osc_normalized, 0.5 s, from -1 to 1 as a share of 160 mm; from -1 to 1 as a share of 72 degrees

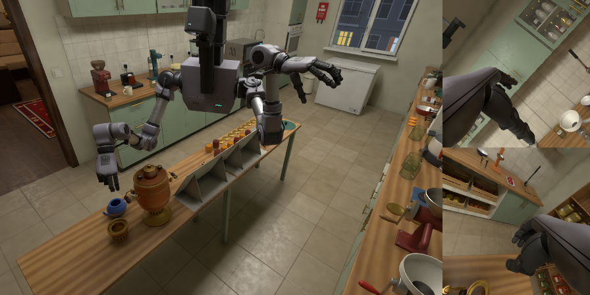R 576 -288 414, 4 -1 -100, 88 47 3, 36, tips 15 21 124, 23 72 125, 5 72 126, -11 40 66, -27 38 59. L 511 433 867, 27 67 -69, -50 -51 -70, 96, tips 15 12 123, 26 -105 124, 5 -106 125, -16 -106 122, -40 -102 103. Base. Camera 1244 252 1117, -82 -12 -55, -17 99 4

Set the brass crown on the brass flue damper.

[-0.089, -0.159, -0.440, 0.009, 0.001, 0.054, 0.25, 0.000, 0.000, 0.000, 0.000, 0.000, 0.000, 0.000, 0.000, 0.000, 0.000, 0.000, 0.000, 0.000, 0.000, 0.000, 0.000, 0.000, 0.000, 0.000, 0.000, 0.000, -1.00, 0.000, 0.000, 0.000, 0.000, 0.000, 0.000, 0.000, 0.000, 0.000, 0.000, 0.000, 0.000, 0.000, 0.000, 0.000, 0.002, -0.004, 0.001]
